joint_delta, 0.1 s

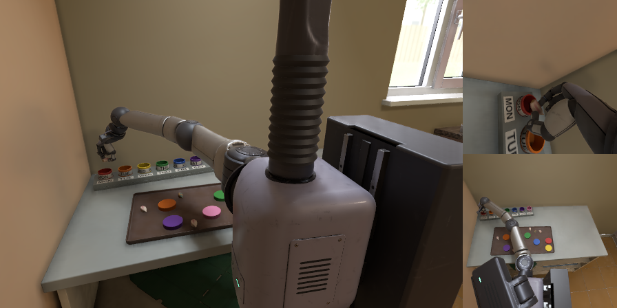R joints 96 74 90 40 -96 -58 4, 480 -656 100, 0 0 -100, 79 -62 0, 6, tips 15 25 91, 15 51 91, 5 37 57, -9 35 50. Torso joints 729. Base. Camera 188 307 461, -17 -92 -35, -98 18 0

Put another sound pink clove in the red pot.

R500500500499501500499497t500502499i500498499m500500500r500500500 B515479500
